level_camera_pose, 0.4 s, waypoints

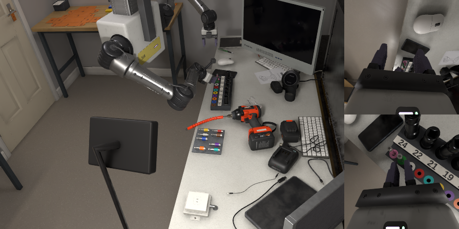R 122 1034 1601, 61 67 42, 56 0 -83, 16. L 134 920 1845, 0 100 0, 98 0 -19, 64. Base. Camera 1091, -7 62 78, 99 12 0
R530759650561567542556500417016 L533730711500600500598500481064 B500500500

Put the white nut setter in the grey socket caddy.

R527751643557572539553503415016
